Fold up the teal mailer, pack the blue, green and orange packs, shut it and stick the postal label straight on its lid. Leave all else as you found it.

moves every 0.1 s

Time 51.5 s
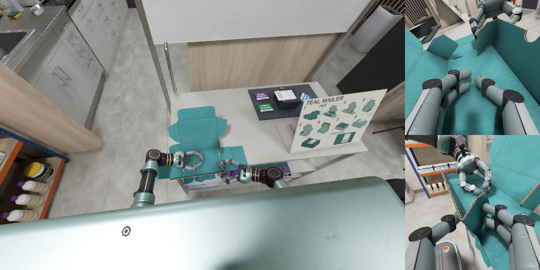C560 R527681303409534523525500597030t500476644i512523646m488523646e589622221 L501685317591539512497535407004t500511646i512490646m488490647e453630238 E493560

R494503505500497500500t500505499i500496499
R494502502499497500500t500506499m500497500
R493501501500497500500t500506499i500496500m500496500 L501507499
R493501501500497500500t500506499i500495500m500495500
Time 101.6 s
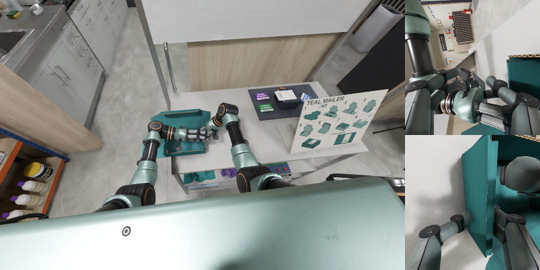C560 R506682350455589494411455489005t500491642i512513646m488513645e547623275 L507659334598521494481596518044t500531646i512470647m488470647e453624261 E493560

hold
hold
hold
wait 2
L500498499
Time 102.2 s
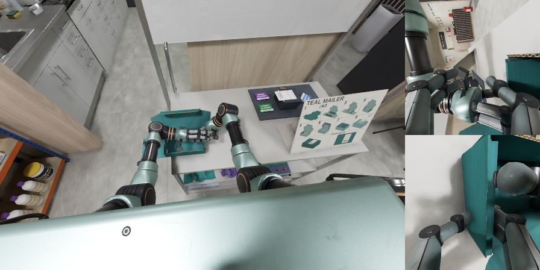C560 R506682350455589494411455489005t500491642i512513646m488513645e547623275 L508659334598520495481596518044t500531646i512470647m488470647e453624261 E493560

L500497498
hold
hold
hold
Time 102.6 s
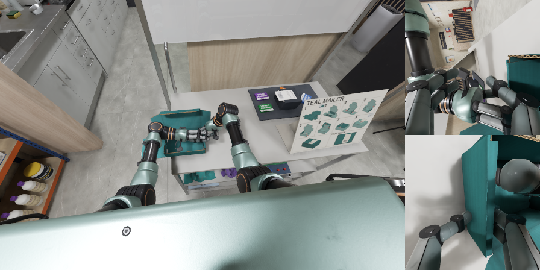C560 R506682350455589494411455489005t500491642i512513646m488513645e547623276 L508659334598521495481596518044t500531646i512470647m488470647e453624261 E493560

L502506499
L503511499
L501512498
L497510498
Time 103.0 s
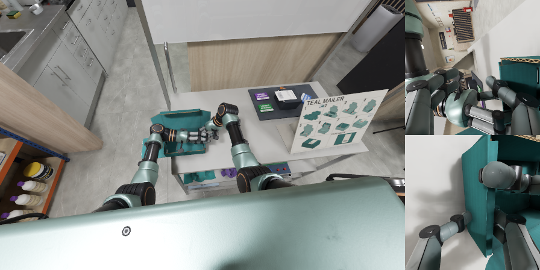C560 R506682350455589494411455489005t500491642i512513646m488513645e547623275 L508663334598520495481597518042t500529645i512470647m488470647e453623262 E493560

L495509499
L495510498t500504500
Lt500507501
Lt500511502
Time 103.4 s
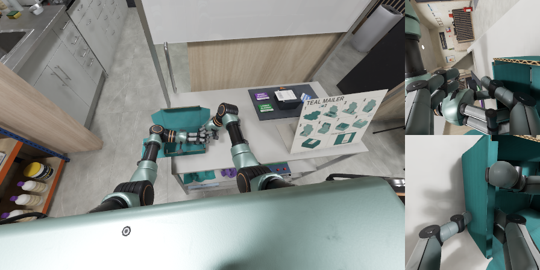C560 R506682351455589495411455489004t500492642i512513646m488513646e547623276 L507665334598520495481596519035t500522644i512470647m488470647e452623263 E493560

Lt500514503
Lt500516503
L499505498t500517503
L498508498t500519502
Rt500514494i500488496m500489496 L498510498t500520502
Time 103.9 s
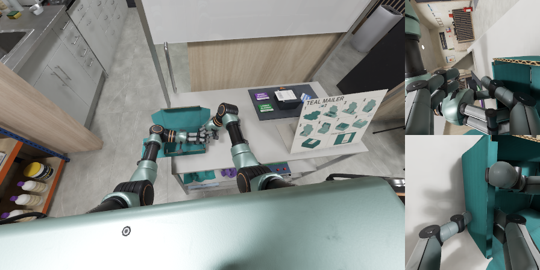C560 R506682351455589495411455489004t500492642i512513646m488513646e547623276 L507665334598520495482596519035t500522644i512470647m488470647e452623264 E493560

Rt500505498i500496499m500496499 Lt500523503
Rt500499500i500501500m500501500 Lt500526503
Rt500498500i500502500m500502500 Lt500528503
Rt500497500i500502499m500502499 Lt500530503
Lt500532503
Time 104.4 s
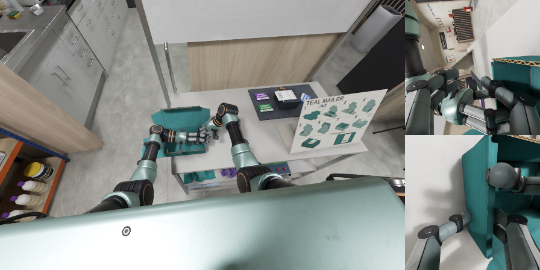C560 R506682351455589495411455489009t500489642i512516646m488516646e547623277 L507665335598520495482596519035t500522643i512470647m488470647e452623265 E493560

L498509498t500533503
Lt500534502
Lt500535501
Lt500536501
Lt500537500
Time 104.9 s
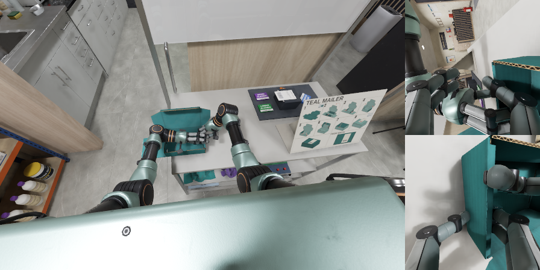C560 R506682351455589495412455489011t500488642i512516646m488516645e547623277 L507665335598520495482596519038t500525645i512470647m488470647e452623265 E493560

Lt500538500
Lt500538499
Lt500538499
Lt500538499
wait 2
R500501502
R500501503
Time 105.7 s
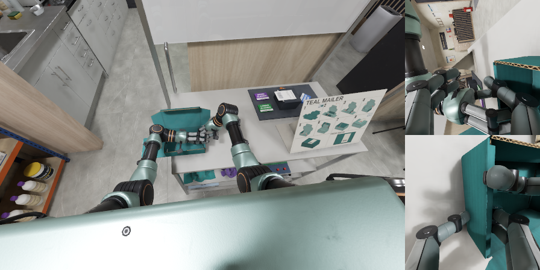C560 R506682351455589495412455489012t500488642i512516646m488516645e547623277 L507665335598519495482596519040t500527644i512470647m488470647e452623265 E493560

Lt500538499
hold
hold
R501480501499500504500t500499500i500502500m500502500 L497511498
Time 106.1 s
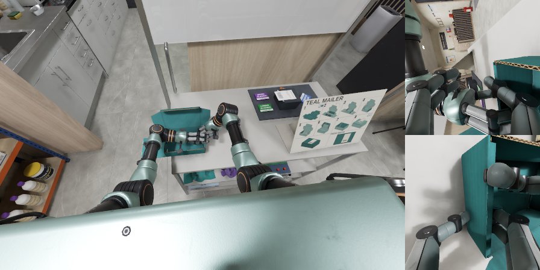C560 R505682351454589494412454489012t500488643i512516646m488516645e547623278 L507664335598519495482596519040t500527645i512470647m488470647e452623265 E493560

R501461500499501507500t500496500i500504500m500504500 L497509498
R504460500497503508500t500486502i500511501m500511501
R507469500495506508500t500485502i500511501m500511501
R510482501492510506500t500488502 L497511498
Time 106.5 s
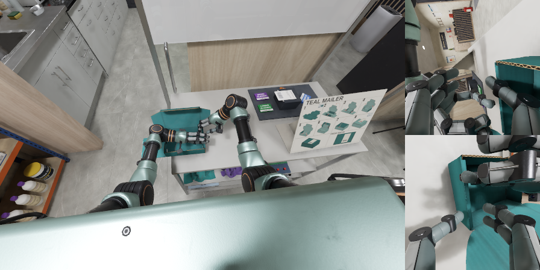C560 R507667351445584494417445495031t500477644i512525646m488525646e551624277 L507664335598519495482596519043t500530645i512470647m488470647e452623265 E493560

R514491502489513505500t500493501
R516496503488514505500
R516496503488514505500
R516496503489514505500
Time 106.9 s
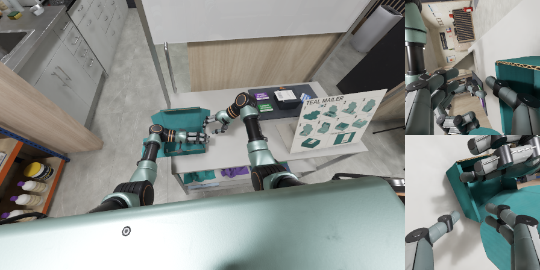C560 R514663352437578492423441524041t500470645i512529646m488528646e559624278 L507664335598519495482596519043t500530645i512470647m488470647e452623264 E493560

R515496503489514505500 Lt500534499
R515496502489515505500
R516496502488515504500
R516496503488514504500
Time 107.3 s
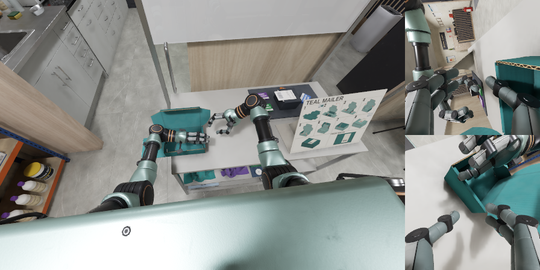C560 R520662353432573494434442547041t500470645i512529646m488528646e568624278 L507664335598519495482596519043t500530645i512470647m488470647e452623264 E493560

R515496503489514505500
R515496503489514505500
R514496503489514504500
R513497504489514504500 Lt500533500
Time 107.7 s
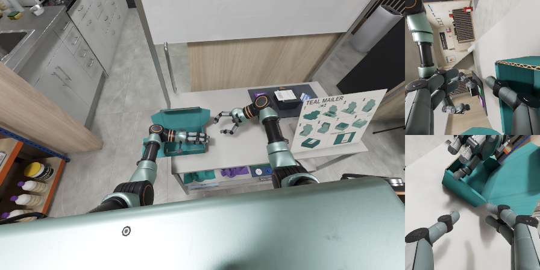C560 R527660354426567498452449571041t500470645i512529646m488528646e575624277 L506664335598519495482596519043t500530645i512470647m488470647e451623264 E493560

R510497506489514505500
R507497510488513505500
R504498514486512505500 Lt500532499
R501498519486511505500
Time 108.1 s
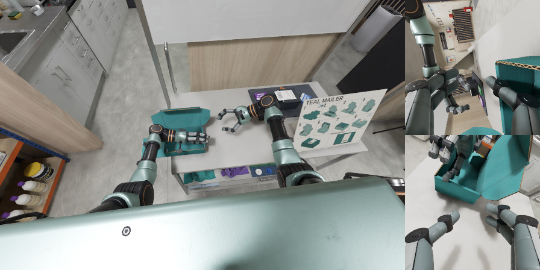C560 R529658358421562500469459586041t500470645i512529646m488528646e579622279 L506664335598519495482596519044t500531645i512470647m488470647e451623264 E493560

R498499521486511504500
R496499521485511504500 Lt500531499
R496499522485511504500
R496499522486511505500
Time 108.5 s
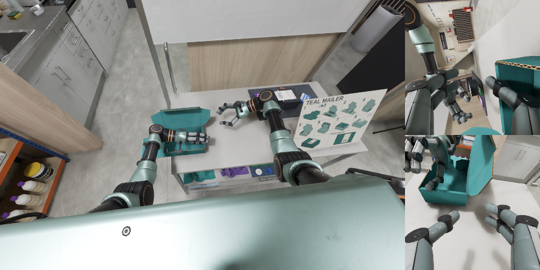C560 R528657368417556501488480597041t500470645i512529646m488528646e577618288 L507664335598519495482596519043t500530645i512470647m488470647e451623264 E493560

R496499522486511505500
R497499521486510504500 Lt500531500
R495499521486510504500
R490500519487510504500
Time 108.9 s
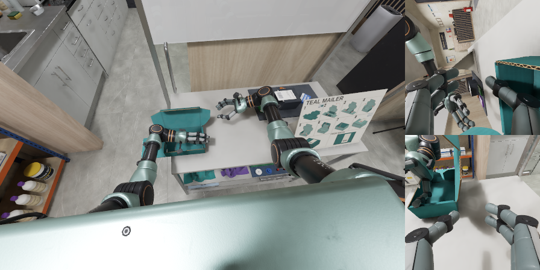C560 R527657376414551502501499600041t500470645i512529646m488528646e574612297 L506664335598520495482596519043t500530645i512470647m488470647e451623264 E493560

R484501515490508503500
R472504509494504501500
R464506505498502500500
R473504502 Lt500530500
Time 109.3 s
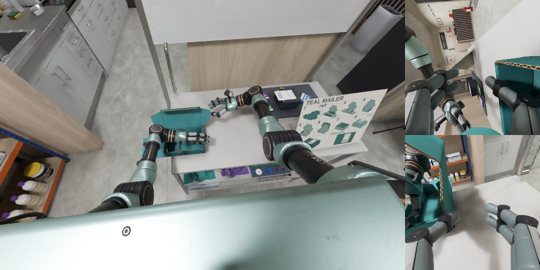C560 R514658380412548503509509599041t500470645i512529646m488528646e567608302 L507664335598519495482596519043t500530645i512470647m488470647e452623264 E493560

hold
hold
Rt500499501
hold
R499500501
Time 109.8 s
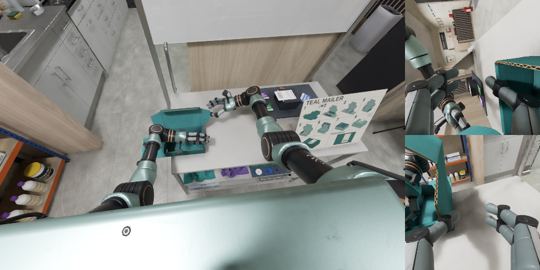C560 R514659380413548504509509599042t500470646i512529646m488528646e566608302 L506664335598519495482596519043t500530645i512470647m488470647e451623264 E493560

R499499496500498500500
R498498487501494501500
R498497480501491502500
R498497478501491503500
